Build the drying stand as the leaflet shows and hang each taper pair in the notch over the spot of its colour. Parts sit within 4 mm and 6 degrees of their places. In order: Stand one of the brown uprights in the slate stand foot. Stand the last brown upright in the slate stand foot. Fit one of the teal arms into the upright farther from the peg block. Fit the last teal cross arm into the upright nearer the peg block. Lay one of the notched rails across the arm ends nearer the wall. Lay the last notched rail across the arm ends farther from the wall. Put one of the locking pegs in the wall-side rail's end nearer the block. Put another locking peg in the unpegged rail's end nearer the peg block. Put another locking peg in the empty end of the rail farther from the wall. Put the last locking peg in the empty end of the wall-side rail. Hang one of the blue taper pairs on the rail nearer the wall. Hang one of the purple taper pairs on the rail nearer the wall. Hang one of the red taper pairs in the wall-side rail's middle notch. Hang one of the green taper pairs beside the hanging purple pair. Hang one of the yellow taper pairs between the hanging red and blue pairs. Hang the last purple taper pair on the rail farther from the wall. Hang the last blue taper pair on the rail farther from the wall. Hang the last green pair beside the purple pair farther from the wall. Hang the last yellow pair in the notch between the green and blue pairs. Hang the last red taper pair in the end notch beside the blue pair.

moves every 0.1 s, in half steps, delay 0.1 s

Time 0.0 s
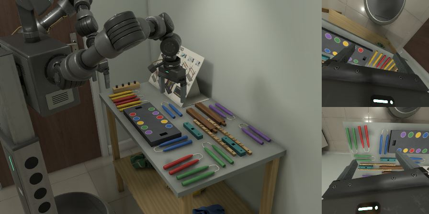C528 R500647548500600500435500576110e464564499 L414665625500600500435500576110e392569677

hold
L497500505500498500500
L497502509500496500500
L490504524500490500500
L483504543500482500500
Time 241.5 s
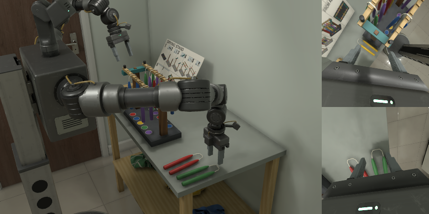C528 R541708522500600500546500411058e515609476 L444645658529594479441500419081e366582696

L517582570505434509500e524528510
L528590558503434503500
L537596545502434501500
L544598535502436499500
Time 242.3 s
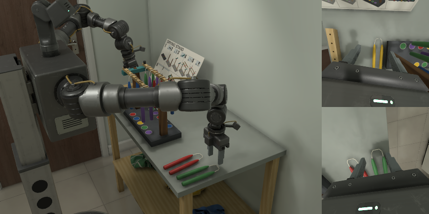C528 R541708522500600500546499411058e515609476 L458685677527596509530500405081e386596698

L530592497501468498500
L516574497501480498500
L506550498
L501534498500498500500
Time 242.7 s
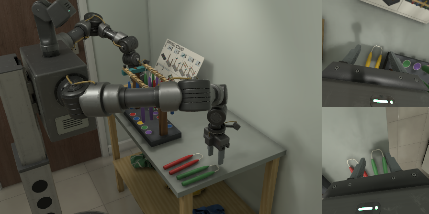C528 R541708522500600500546500411058e515609476 L464703677526595515550500413081e400608695

L500520500
L500514500
hold
hold
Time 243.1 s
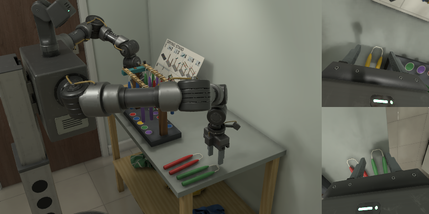C528 R541708522500600500546500411058e515609476 L464707677525596515550501413081e401611695

hold
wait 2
R499506498500502500500
R496516495
R496528493501502502500
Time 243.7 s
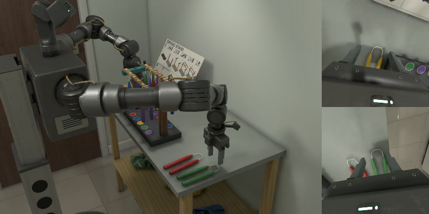C528 R541708522500600500545500411058e515610475 L464707677525596515550500413081e401612695

R498536492
R499538496502502499500
R500534500
R500524500
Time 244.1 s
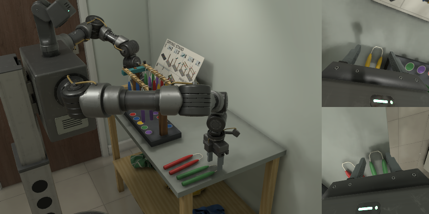C528 R541716521500600500544500410058e515614475 L464707677525596515550500413081e401612695

R500514500
hold
hold
R500500500500500500484
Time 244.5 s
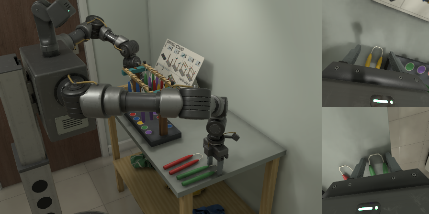C528 R541719521500600500544500410058e515617476 L464707677525596515550500413081e401612695

hold
hold
hold
hold
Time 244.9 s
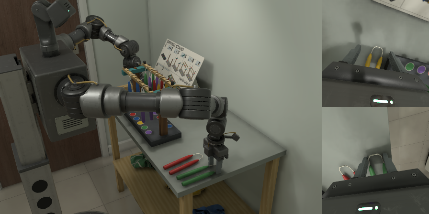C528 R541719521500600500544500410044e515617476 L464707677525596515550500413081e401612695

hold
R498490501
R498476499e499476496
R493456496e496466487
R488442493
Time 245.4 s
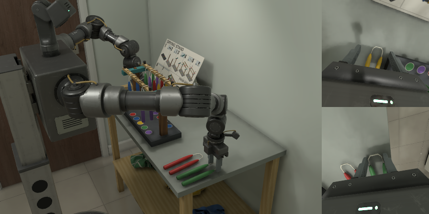C528 R540716521500600500544500410044e515614475 L464707677525596515550500413081e401611695

R478432488
R470426484
R465428481
R461436480
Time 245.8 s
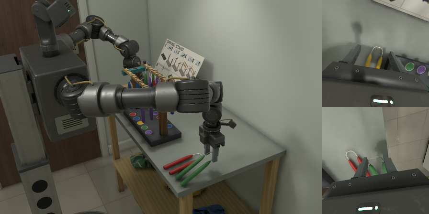C528 R535701518500600501544501410044e513606469 L464707677525596515550500413081e401612695

R460448479
R463460482498500501490
R473474487499500502490
R483484493501500502490
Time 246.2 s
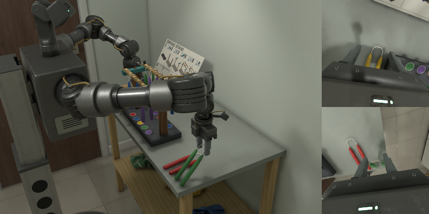C528 R527690514500600500544500410043e509600461 L464707677525596515550500413081e401612695

hold
hold
R499500498
hold
hold
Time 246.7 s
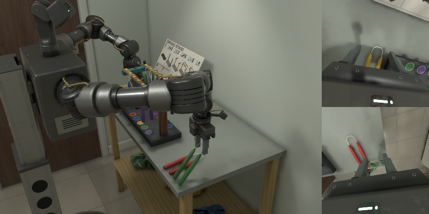C528 R526689513500600501544501410042e508599459 L464707677525596515550500413081e401612695

hold
R500494500
R500486500e497484505
R501474502
R499458504501500498500
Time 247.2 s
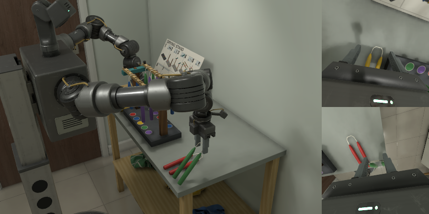C528 R526687513500600501544501410042e508598459 L464707677525596515550500413081e401612695

R498432513503500491500
R497408526509500481500e476440490
R494396542513500473500e471428494
R491388555516500468500e472434498
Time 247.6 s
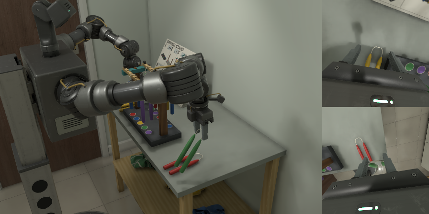C528 R526671517510599505544500410042e505590457 L464707677525596515550500413081e401612695

R488390564517496466500e473434506
R485396567519492465500e466426512
R479398571521484466500e465434508
R473402571522476468500e470452505
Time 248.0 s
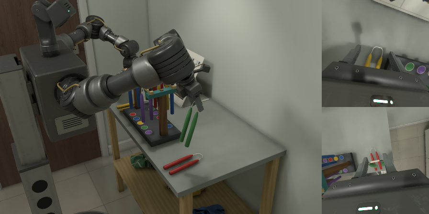C528 R523648531535592519548500412042e498574458 L464707677525596515550500413081e401612695

R467404572521468471500e475462499
R462404576518462478500
R456408576514456485500
R448412576510452491500
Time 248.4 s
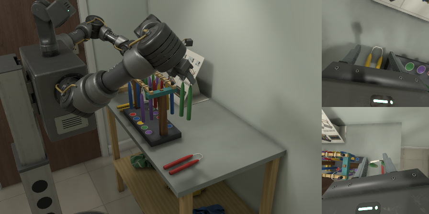C528 R515626548544579542568500427042e492565459 L464707677525596515550500413081e401611695

R441416576505448496500
R437422575502446499500
R431428575501444502500
R428436574501442502500
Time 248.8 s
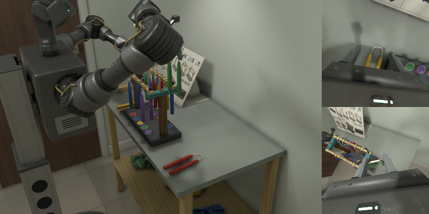C528 R502608564526577558591500459042e490561461 L464707677525596515550500413081e401611695

R424444573500442500500
R420452574502442499500
R414464576502444501500e502484564
R412478576501444502500
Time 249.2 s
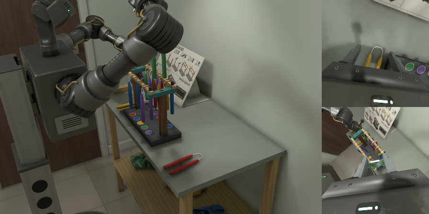C528 R485597581499577564600500502042e491557472 L464707677525596515550500413081e401611695

R419498572500450500500
R428518567502456499500
R450532548502468501500
R469540528501478502500
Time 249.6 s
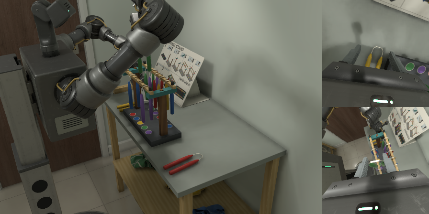C528 R469598596476577559593500537042e493555489 L464707677525596515550500413081e401612695

R486536510500490500500
R496530501
R498520499500500500500
R500510500
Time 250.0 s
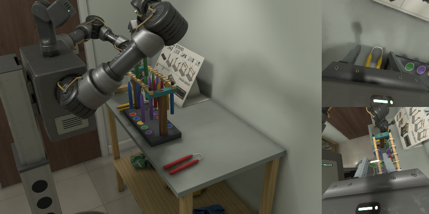C528 R466605599472577558590500544042e496559495 L464707677525596515550500413081e401612695

R502504499
hold
hold
hold
hold
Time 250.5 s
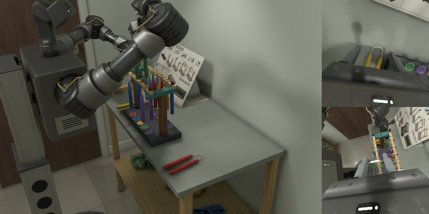C528 R466606599472577558590500543042e497560495 L464707677525596515550500413081e401612695

R496502499502498499500
R492508500
R492522500502500501500e506506500
R492536500
R495552497
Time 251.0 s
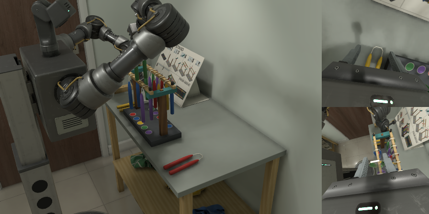C528 R465608599472576558590500544042e497560495 L464707677525596515550500413081e401611695

R499564498
R500580500
R500594500
R500600500e529550519
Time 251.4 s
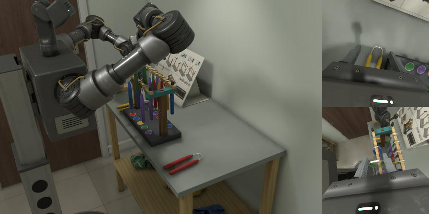C528 R464623599471576559590500544042e502567497 L464707677525596515550500413081e401611695

R500602500e527552521
R500600500e526556524
R500594500e525558522
R499570498e517544516
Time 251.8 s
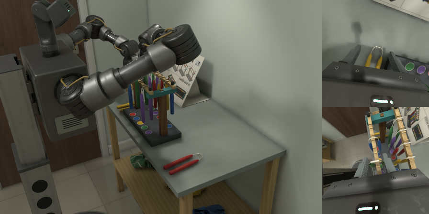C528 R464645599471576559590500544042e508579502 L464707677525596515550500413081e401612695

R501540498e511526507
R499520498e505514503
R498512499e503510503
Re501504502
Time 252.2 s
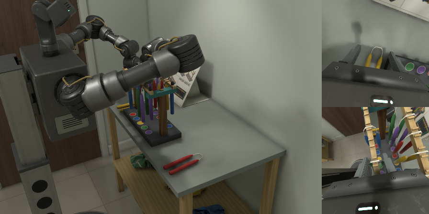C528 R464656599471576559590500544042e511586504 L464707677525596515550500413081e401612695

hold
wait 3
R500500500500500500516
hold
hold
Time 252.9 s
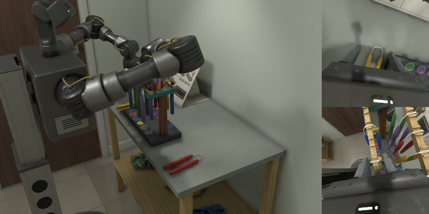C528 R464656599471576559590500544042e511587504 L464707677525596515550500413081e401612695

hold
hold
hold
hold
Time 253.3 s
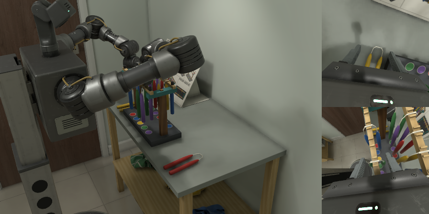C528 R464657599471576559590500544058e511587504 L464707677525596515550500413081e401612695

hold
R503494497 L498508499500498500500
R504488493 L495516497
R508480485 L494528495500498500500
R512472476 L494538495499498498500
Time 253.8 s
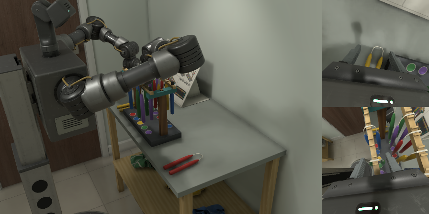C528 R465655598471576559590500544058e511586503 L464709676525596515551500414081e401613695

R519460467498504499500 L498538499e502522499
R528452462495510497500 L498534501e508516500
R548446452489524497500 L500524500500500500500e506514498
R570448441482538495500 L499514498500500500461
